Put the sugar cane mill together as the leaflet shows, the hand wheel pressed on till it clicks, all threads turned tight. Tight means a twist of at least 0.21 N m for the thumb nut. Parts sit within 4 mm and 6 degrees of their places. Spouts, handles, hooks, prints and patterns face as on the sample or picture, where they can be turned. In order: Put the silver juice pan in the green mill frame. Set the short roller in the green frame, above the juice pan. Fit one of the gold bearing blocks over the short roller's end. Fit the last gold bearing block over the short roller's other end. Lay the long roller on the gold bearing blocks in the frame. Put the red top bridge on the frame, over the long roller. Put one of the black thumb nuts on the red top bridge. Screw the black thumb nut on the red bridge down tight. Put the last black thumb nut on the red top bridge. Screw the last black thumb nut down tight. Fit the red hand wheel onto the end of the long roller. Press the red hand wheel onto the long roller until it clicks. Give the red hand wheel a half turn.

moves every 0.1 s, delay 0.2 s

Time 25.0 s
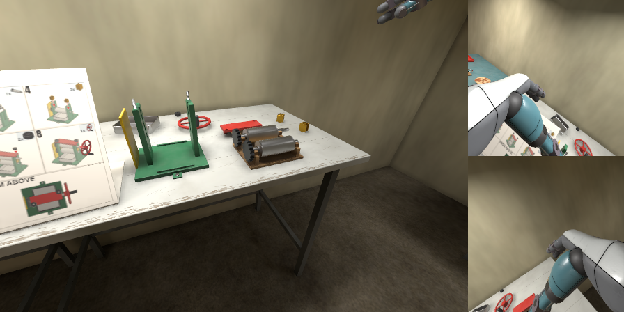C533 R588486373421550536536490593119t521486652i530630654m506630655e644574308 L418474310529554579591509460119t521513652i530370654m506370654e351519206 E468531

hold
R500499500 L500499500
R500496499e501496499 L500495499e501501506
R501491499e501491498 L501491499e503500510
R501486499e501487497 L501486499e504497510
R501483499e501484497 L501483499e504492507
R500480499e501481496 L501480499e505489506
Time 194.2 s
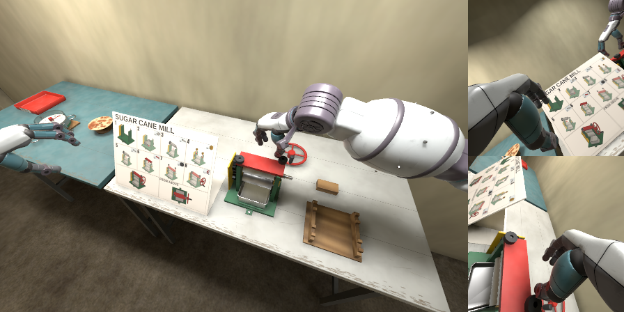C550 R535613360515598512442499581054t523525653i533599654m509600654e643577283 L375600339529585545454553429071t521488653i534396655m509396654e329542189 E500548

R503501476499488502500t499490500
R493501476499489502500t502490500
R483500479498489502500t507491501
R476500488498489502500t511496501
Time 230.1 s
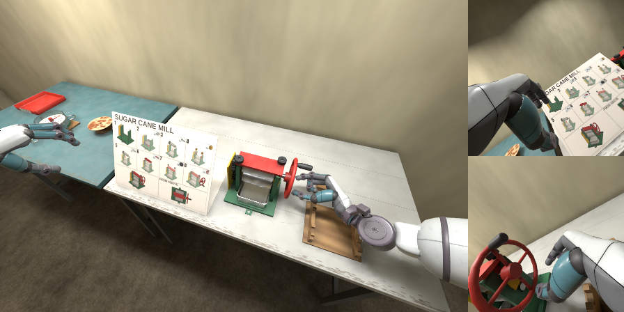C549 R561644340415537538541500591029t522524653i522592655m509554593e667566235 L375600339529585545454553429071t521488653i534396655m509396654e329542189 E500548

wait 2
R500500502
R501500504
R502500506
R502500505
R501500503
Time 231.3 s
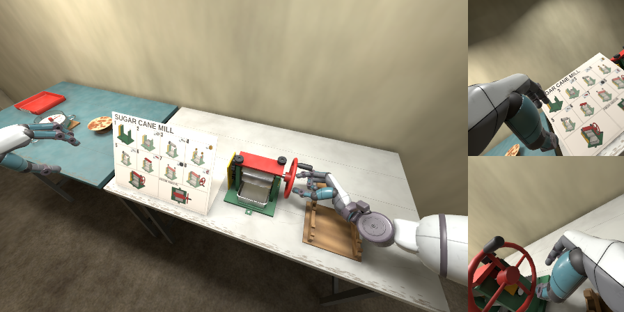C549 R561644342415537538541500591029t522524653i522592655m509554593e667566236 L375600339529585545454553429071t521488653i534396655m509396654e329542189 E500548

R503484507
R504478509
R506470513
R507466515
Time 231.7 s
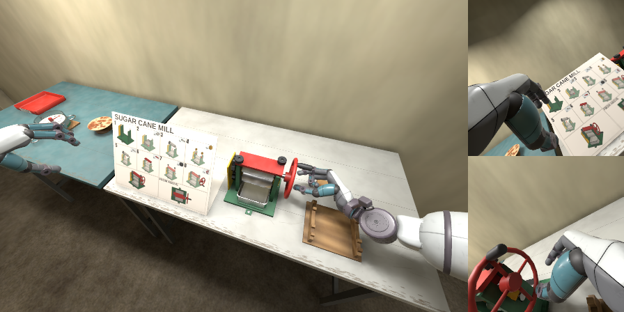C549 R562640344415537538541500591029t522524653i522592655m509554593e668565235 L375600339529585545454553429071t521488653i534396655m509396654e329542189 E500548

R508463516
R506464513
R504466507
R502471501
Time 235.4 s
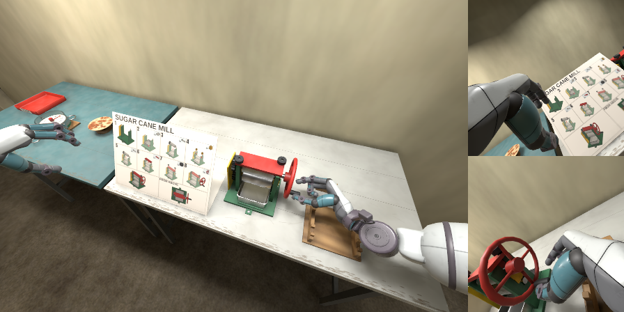C549 R560645337415536538540500591030t521523653i522592655m509554593e668564234 L375600339529585545454553429071t521488653i534396655m509396654e329543189 E500548

hold
hold
hold
R501500498
R502499496
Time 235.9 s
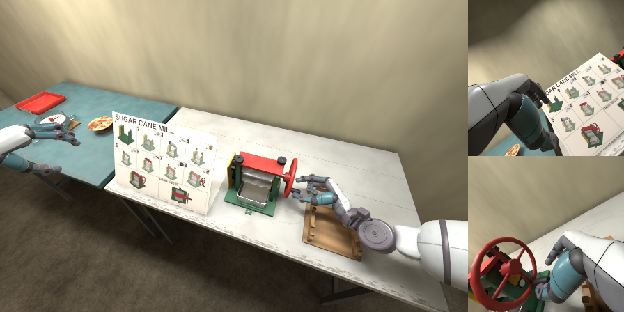C549 R561646338415537538541500591030t522523653i522592655m509554593e668565235 L375600339529585545454553429071t521488653i534396655m509396654e329543189 E500548

R506497495t499501500
R510495495
R518492492
R525489489t500501500
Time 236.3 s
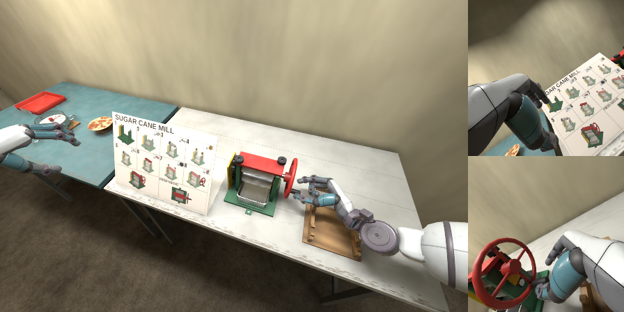C549 R562645337415537538541500591029t521523653i522592655m509554593e668564234 L375600339529585545454553429071t521488653i534396655m509396654e329543189 E500548

R531486486
R534483485
R534475486
R532467487500499501500t500499500
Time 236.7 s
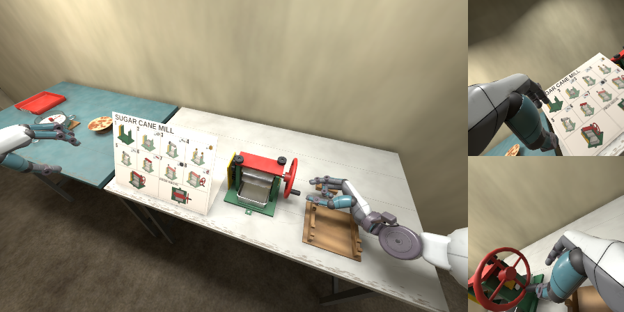C549 R574640331415537538541500591028t521524653i522592655m509554593e671553223 L375600339529585545454553429071t521488653i534396655m509396654e329543189 E500548

R527465489
R521469491
R514478494
R508486496
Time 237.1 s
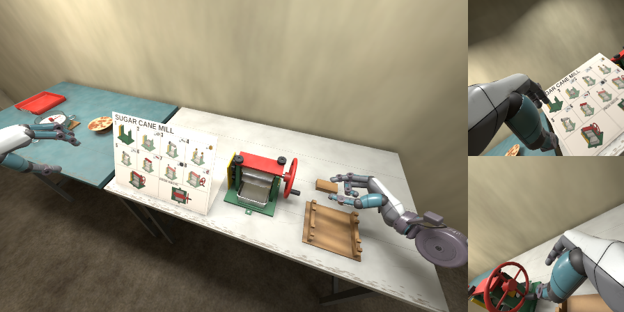C549 R585628327415537538541500591029t521524653i522592655m509554593e672542214 L375600339529585545454553429071t521488653i534396655m509396654e329543189 E500548

R503494499
hold
hold
hold
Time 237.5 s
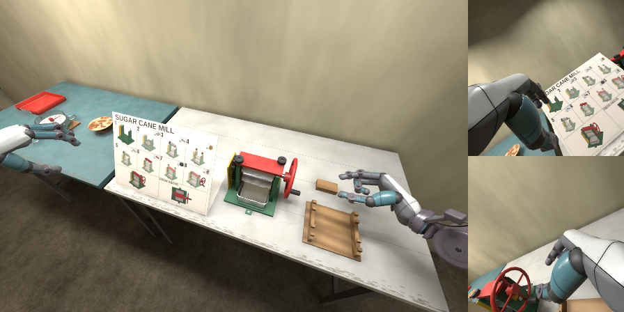C549 R588623325415537538540500591029t521523653i522592655m509554593e671536208 L375600339529585545454553429071t521488653i534396655m509396654e329543189 E500548

hold
hold
hold
hold
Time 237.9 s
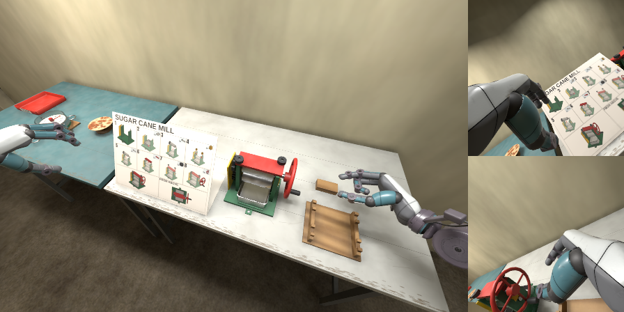C549 R588623326415536538540500591029t521523653i522592655m509554593e671536208 L375600339529585545454553429071t521488653i534396655m509396654e329543189 E500548

hold
hold
hold
hold
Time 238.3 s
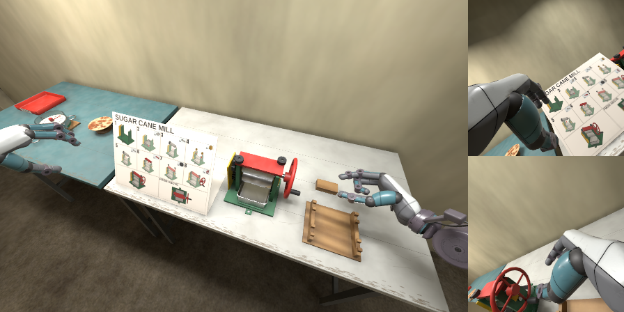C549 R588623325415536538540500591029t521523653i522592655m509554593e671536208 L375600339529585545454553429071t521488653i534396655m509396654e329543189 E500548

done
